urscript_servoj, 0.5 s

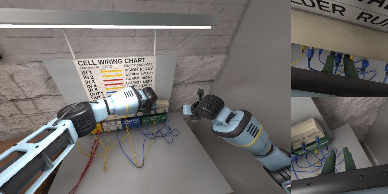R joints 52 42 -40 120 33 -93 49, 511 -238 253, 67 0 -74, -1 -100 -1, 21. L joints 88 2 -88 61 60 -79 73, 591 -3 174, 38 7 -92, 19 -98 1, 22. Torso joints 519. Base. Head 0 34. Camera 96 0 642, 83 0 -56, 0 -100 0
servoj([0.9113, 0.7244, -0.6994, 2.0964, 0.5732, -1.6146, 0.8598]) # right
rq_move(207) # right
servoj([1.5314, 0.0285, -1.5425, 1.0635, 1.0429, -1.3820, 1.2762]) # left
rq_move(203) # left
set_torso([0.519])
set_base([0.000, 0.000, 0.0000])
set_head([-0.0002, 0.6001])

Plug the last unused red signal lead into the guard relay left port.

servoj([0.9088, 0.7217, -0.7031, 2.0917, 0.5710, -1.6130, 0.8596]) # right
servoj([1.5649, 0.1458, -1.5405, 1.2983, 1.0606, -1.4488, 1.3559]) # left
rq_move(193) # left
set_torso([0.520])
set_base([0.000, 0.000, -0.0001])
